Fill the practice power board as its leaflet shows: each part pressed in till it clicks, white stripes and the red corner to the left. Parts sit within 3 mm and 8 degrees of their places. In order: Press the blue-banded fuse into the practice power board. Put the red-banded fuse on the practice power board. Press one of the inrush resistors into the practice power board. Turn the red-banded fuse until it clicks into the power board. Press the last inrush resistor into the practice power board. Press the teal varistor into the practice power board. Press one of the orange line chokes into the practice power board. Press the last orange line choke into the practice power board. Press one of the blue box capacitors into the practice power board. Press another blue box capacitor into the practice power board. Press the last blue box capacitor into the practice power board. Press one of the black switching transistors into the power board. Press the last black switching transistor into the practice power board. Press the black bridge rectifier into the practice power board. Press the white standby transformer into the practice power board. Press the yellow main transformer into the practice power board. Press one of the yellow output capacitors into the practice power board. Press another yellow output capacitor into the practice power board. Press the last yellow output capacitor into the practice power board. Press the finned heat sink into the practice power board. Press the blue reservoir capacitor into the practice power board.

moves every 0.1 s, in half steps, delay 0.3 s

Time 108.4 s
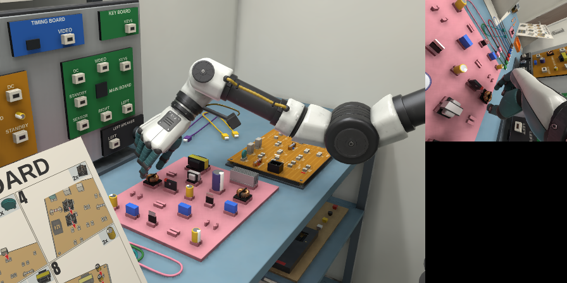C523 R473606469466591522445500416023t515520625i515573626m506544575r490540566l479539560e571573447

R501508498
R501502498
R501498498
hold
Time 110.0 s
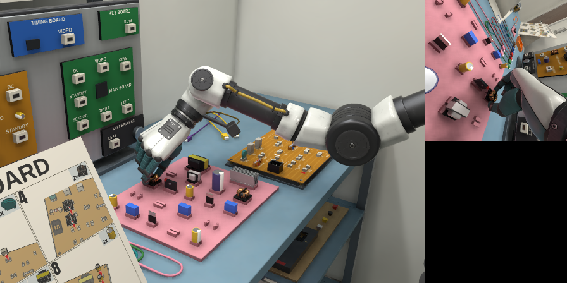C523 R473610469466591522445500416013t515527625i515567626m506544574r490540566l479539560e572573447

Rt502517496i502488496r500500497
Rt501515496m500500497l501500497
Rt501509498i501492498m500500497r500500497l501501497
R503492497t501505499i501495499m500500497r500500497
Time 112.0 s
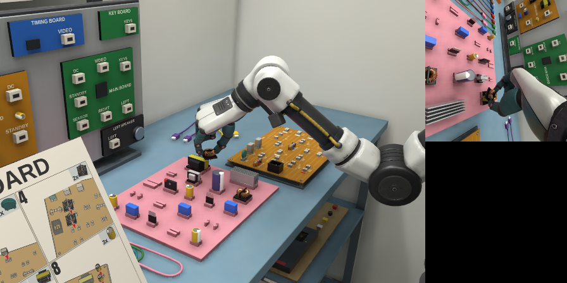C523 R508600484491591540402499478010t515529624i515565625m506545563r490543556l478542551e597595447

R562496526501540498500t501512497i502489497
R562498526501540498500t501513496i502488496
R562498526501540498500
R563500525501540498500
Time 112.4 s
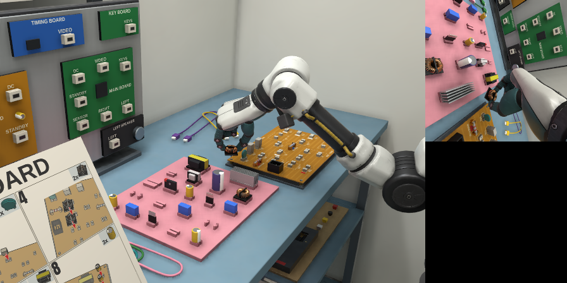C523 R521599490502591541400499507010t515529624i515565625m506545563r490543556l478542551e604599448

R562502526500540500500t501511497i501489497
R562506526500540500500t501512497i502488497
R562510526501540498500t501510497i502490497
R553520521500534497500t501509498i502491498
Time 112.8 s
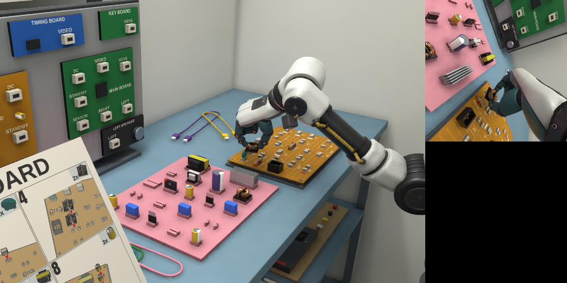C523 R534601496513591538406499534010t515529624i515565625m506545563r490543556l478542551e611601450

R540524515500526500500t501507498i501492498
R522518508500516500500t500505499i500495499m500500501
Rr500500501l500499501
Rm500500502r500499502
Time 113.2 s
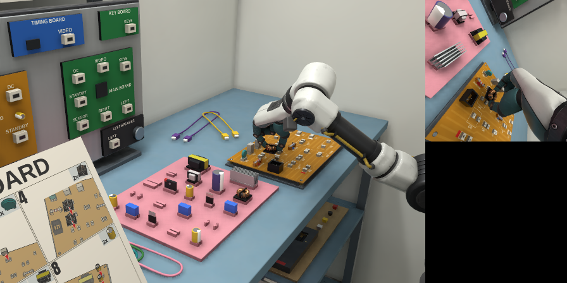C523 R544605500521592534416499554011t515529624i515565625m506545563r490543556l478542551e619602453

Rm500500502l501499502
hold
R503498500
R506500502497502500500
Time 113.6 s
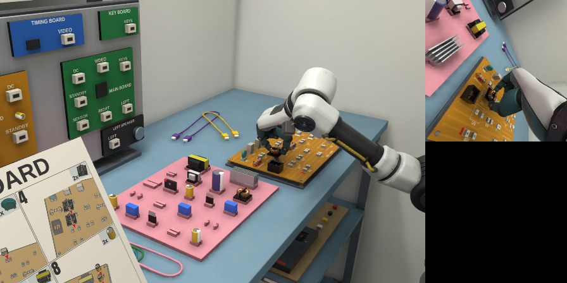C523 R544606500522591534416500555011t515529624i515565625m506544565r490542558l478541552e619602452

R506500502
R504498501499502502500
R501500498
R500500497
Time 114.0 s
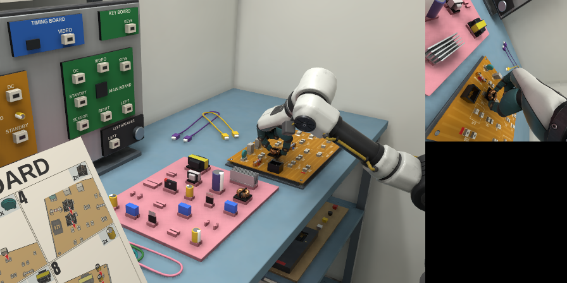C523 R545606501522592533417500556011t515529624i515565625m507544565r490542558l479541553e620601454

R500502497
R503502497
R503502497
hold
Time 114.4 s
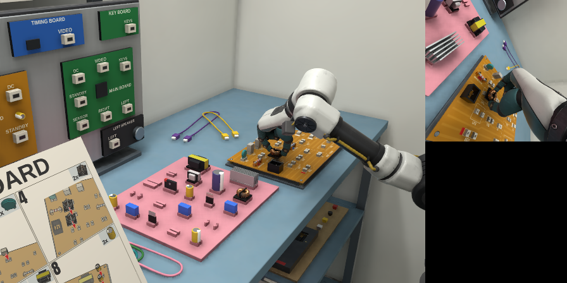C523 R545607501522592532417500556011t515529624i515565625m507544565r490542558l479541553e621602454

hold
hold
R501496498
hold
R501500498
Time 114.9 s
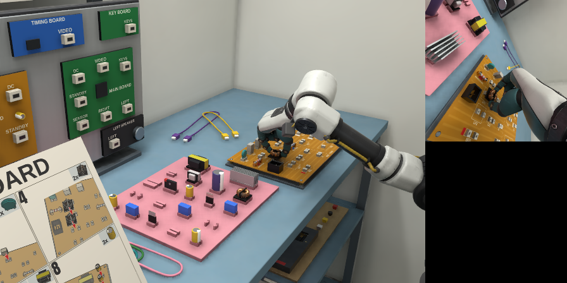C523 R545607501522592532417500556011t514529624i515565625m507544565r490542558l479541553e621602454

R501504498
R501508498
R501508498
Rt502506499i501494499
R500504497t502508498i501492498
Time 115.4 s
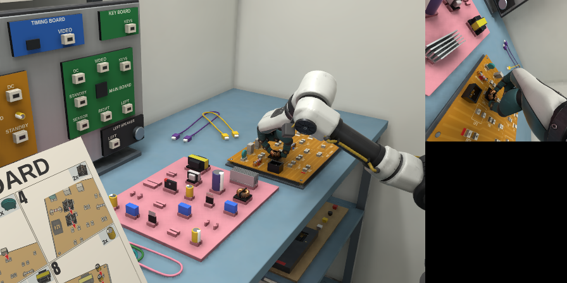C523 R545608501522592532417500556011t514529624i515565625m507544565r490542558l479541553e622602454

Rt502509498i501491498m500500499r500501499l500501499
Rt503510497i502490497r500501498
R501500498t503512497i502489497m500501498l500501498
R501494498t503513497i502488497
R501492496
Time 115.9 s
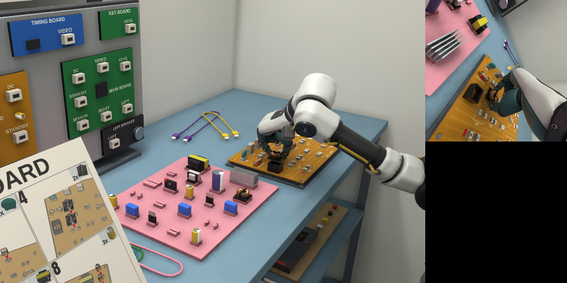C523 R545609501522592533417499556011t514529624i515565625m507544565r490543557l479541552e622602453

R500490497
R500490497t502508498i501491498
Rt502509497i501490497
Rt502511497i502489497
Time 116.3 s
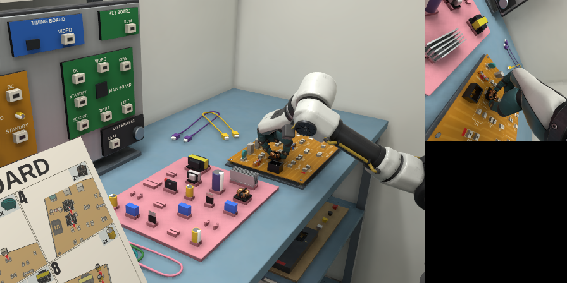C523 R545609501522592532417500556011t515530624i515565625m507545563r490543556l478542551e622602454

Rt502513496i502488496
Ri502488497
Rt501507499i501494499
R501494496t500499500i499500500
Rt500498500i500502500
R501492496t500496500i500504500
R498482490497500500500t500493500i500507500m500500502r500499502l500499501
R493466481495500503500i500507500m500499506r500498504l500499503
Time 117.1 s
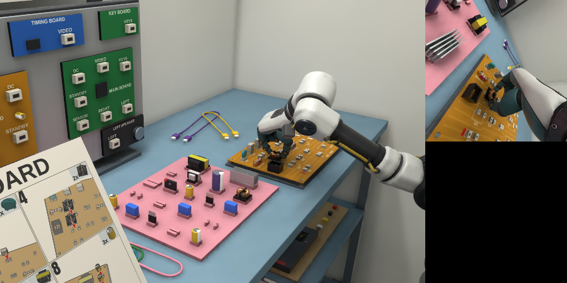C523 R545608501522592533417500556013t515528625i515566626m507545563r490543556l478542551e622602454

R483458462487500510500i500504500m500498507l500499503
R469458434479500516500i500501500m500499508r500497504l501498506
R459470415472498518500r500499505l500499503
R454482406470498519500m500500504l500500503
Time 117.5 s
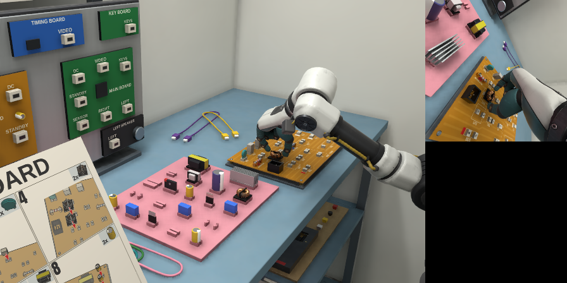C523 R544604498520593530417500556022t515522624i515573626m507544567r490541559l478541553e618601453

R454490406469498521500r500501503l500500502
R456496407469500521500l501499502
R457502408468500520500r500500502l501499502
R457508408468498520500
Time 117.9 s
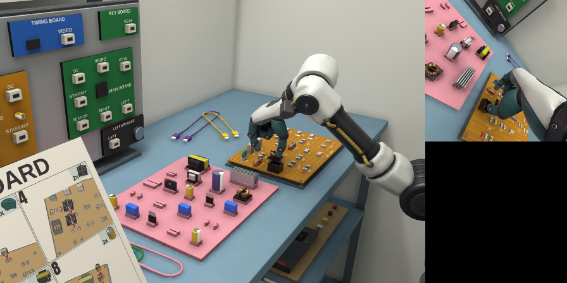C523 R535600481507599512417500555023t515521624i515573626m507544574r490540564l478540557e608602441

R462516421474498518500
R472528440481500513500
R486526464488500508500
R495512485
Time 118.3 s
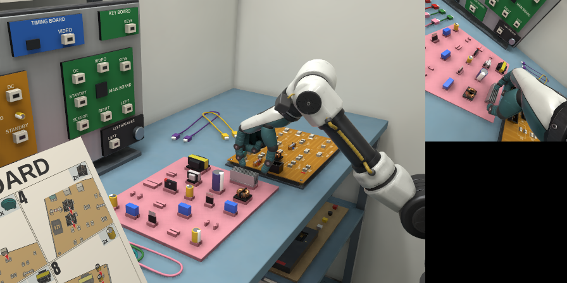C523 R525601462493599490416500554023t515521624i515573626m507543574r490540566l479539559e605603427

hold
hold
hold
R503500497
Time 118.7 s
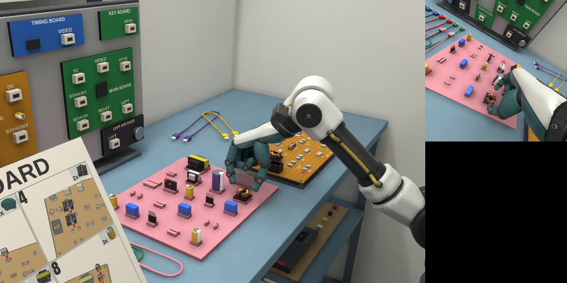C523 R522605456489598483416500554023t515521624i515573626m507543574r490540566l479539559e607604424

R501506498
R501510498
R501512498
R501514498
R501514498
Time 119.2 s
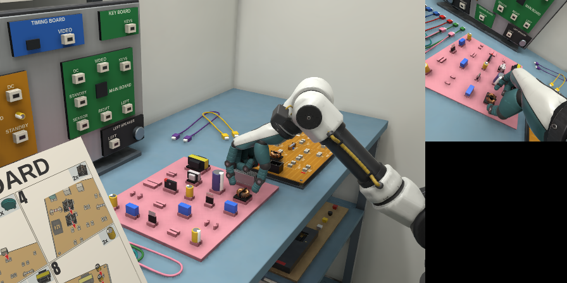C523 R522607456489598483416500554023t515521624i515573626m507543574r490540566l479539559e608604424

R503510497
R503504497
hold
hold
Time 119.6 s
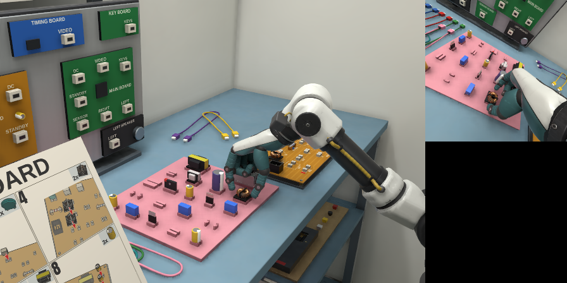C523 R522610456489598483416500554023t515521624i515573626m507543574r490540566l479539559e610605423

hold
Rt500505500i500495500
hold
Rt500505500i500494500
Rt500505500i500494500
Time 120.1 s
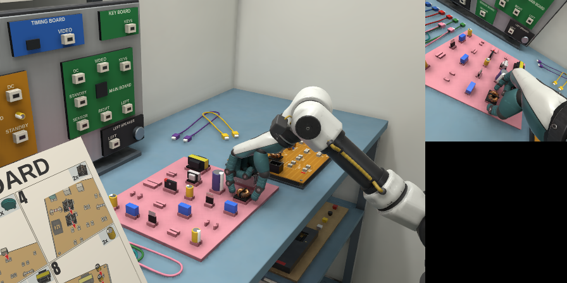C523 R522610456489598483416500554020t515523625i515571626m507543574r490540566l479539559e610605423

Rt500504500i500494500
Rt500505500i500499500
Rt500504499i500495499r500500499
Rt501509498i501490497m500500497r500500497l500501498
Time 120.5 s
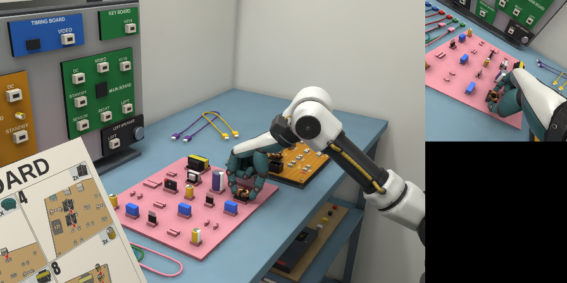C523 R522610456489598483416500554013t515527625i515567626m507543574r490540566l479539559e610605423

R500496497t501512496i502485495l500500497
R500492497i502486496m500500497r500500497l501500497
R500476503500496500500t501510498i502490498m500500497r500500497l501500497
R504456511500486500500t501508499i501494499m500500497
R506446526500476500500m500500497r500500497l500500498
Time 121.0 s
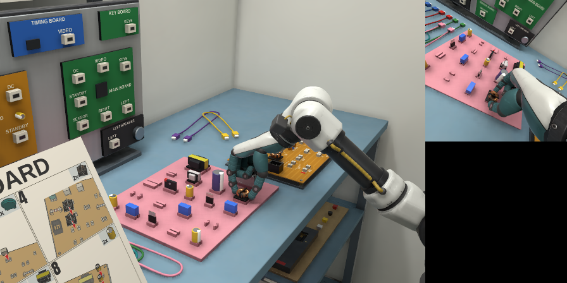C523 R522610456489598483416500554012t515527624i515565625m507544572r491540564l479539557e610605423

R507452538500466500500i501492498m500500497l500501498
R512464544500462500500t500508498m500500497r499501498
R514472546500460500500m500501498l500501499
R518478544499460502500t500509498i501491498m500501498l500501499
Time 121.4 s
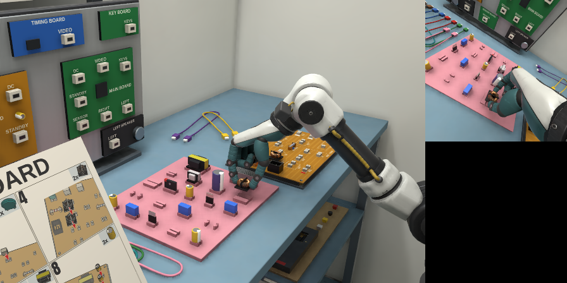C523 R523603459491598482410500544012t515527625i515566626m507544568r491540561l479539555e608603438

R519484542499460502500t501511497i501490497m500501498r500501498l500501499
R520488541499460502500t501512497i501488497l500501498
R522490539500460500500t501513496i502487496m500500498r500501498
R523492538498460499500t501514496i502486496
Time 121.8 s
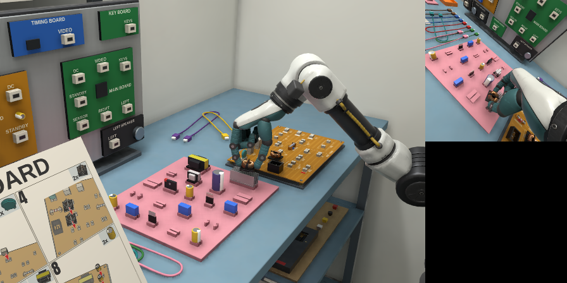C523 R526598470497598480401500514013t515527625i515565626m507545565r490541559l479541553e617595465

R526494535497462500500r500501499
R527496533499462502500
R528496532500460500500r500501499
R528496529500462500500t501512497i502488497
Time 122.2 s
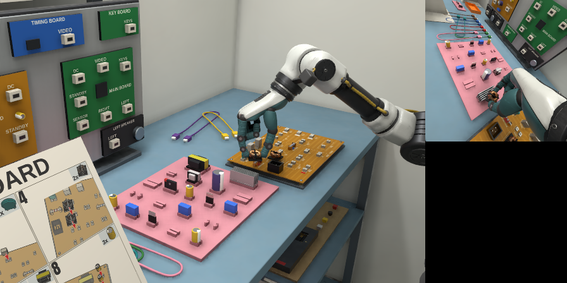C523 R530597477503598480401501490012t515528624i515565625m507545563r490542557l478542551e625583483

R531498529500462500500t501511497i502489497
R535500527499462502500t500507499i501493499
R538500527499460502500m500500501r500500501l500500501
R539502525500460500500m500500502
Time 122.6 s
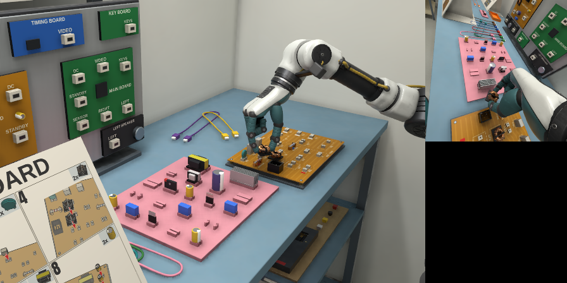C523 R536597484508598481407500463012t515528624i515565626m507545563r490542556l478542551e629573491

R540504524500460500500r500500502l500499502
R541508519500460500500
R544514519500460500500
R541522514500464500500
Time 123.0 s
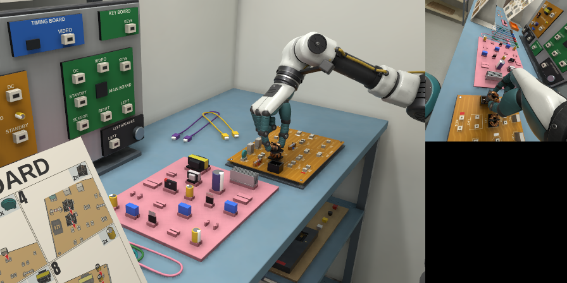C523 R543598490512598484421500439013t515527625i515566626m507545564r490542557l478542552e630568494

R535532511501470498500i501492498m500500501l501500500
R525530505501478498500t501507498
R512516502
hold
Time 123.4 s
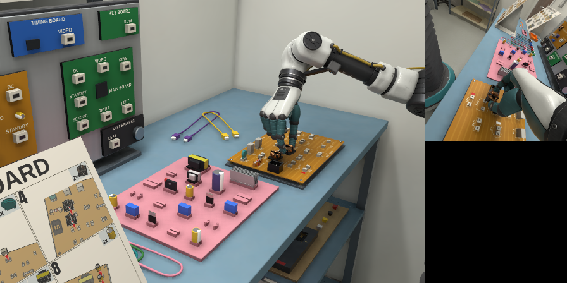C523 R552603494516598488441499419013t514527625i515566626m507545565r490542558l478541553e630568494

Ri501493498
R501496496500500500500
hold
hold
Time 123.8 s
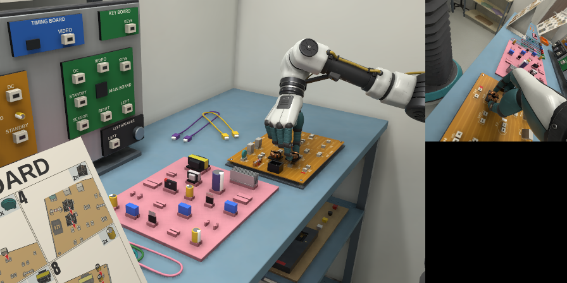C523 R554606495517598489445500416013t515527624i515565626m507545566r490542558l479541553e629569493

R500498497498498499500
R498500499
hold
R501500498
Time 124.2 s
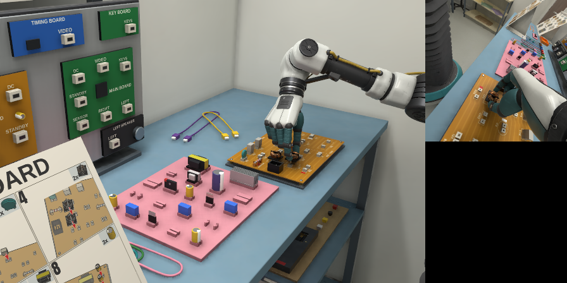C523 R554606494517598488445500416013t515527624i515566626m507545566r490542558l479541553e629569493

R503500497
R503502497
hold
R500502497
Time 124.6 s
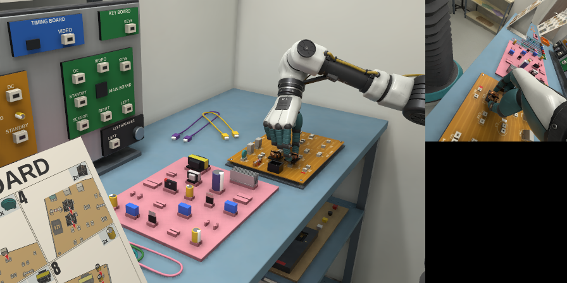C523 R553607495518598488446499416013t515527624i515566626m507545566r490542558l479541553e628570492

hold
hold
hold
hold
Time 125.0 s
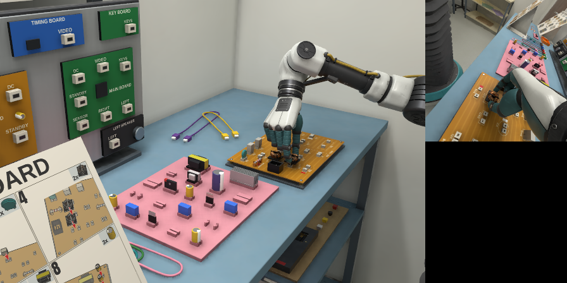C523 R553608494518598488446499416013t515527624i515565626m507545566r490542558l479541553e628571492

hold
R501500498
R501504498
R503506497
R503506497
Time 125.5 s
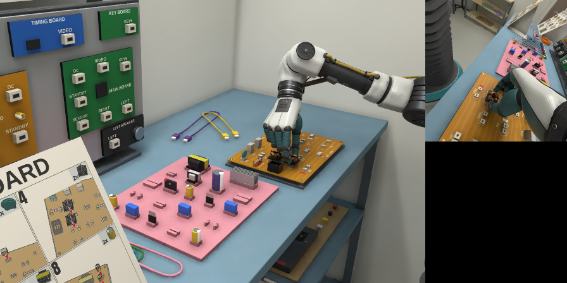C523 R553608495518598488446499416013t515527624i515565626m507545566r490542558l479541553e628571492

R501506498t500509498i501492498
R501506498t500510498i501491498m500500499r500500499l500500499
Rt500512497i501490497m500500498l500501499
Rt501513497i502489497r499501498l500501498
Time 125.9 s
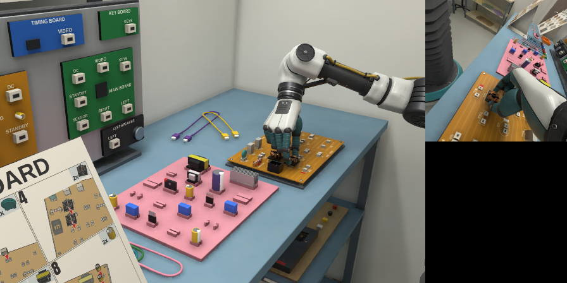C523 R553609495518598488446499416013t515527624i515565625m507545566r490542558l479541553e627572492

R503500497t501514497i502488497
R503496497i502487497m499500499
R503492497r500500499
R503490497t501514496i502487496
Rt501513497i502489497
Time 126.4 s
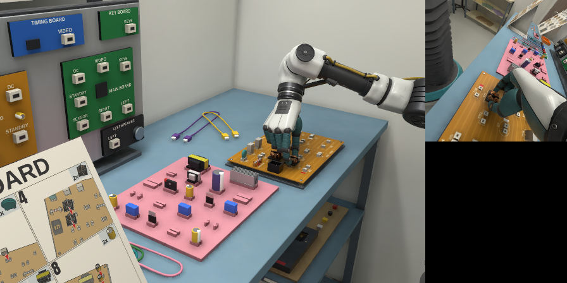C523 R553609495518598488446499416012t515527624i515565625m507545564r490543556l478542551e628571492

Rt501514496i502487496
hold
hold
R500494497t501507498i501493498
Rt501500500i501500500
